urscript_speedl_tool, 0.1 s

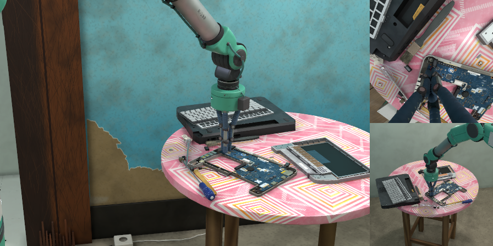R 132 798 1712, 0 100 0, 96 0 28, 2. Camera 821, 0 39 92, 100 -1 0

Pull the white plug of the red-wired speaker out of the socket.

speedl(in_tool([0.000, 0.000, 0.000, 0.00, 0.00, 0.00]), a=5)
rq_move(255)
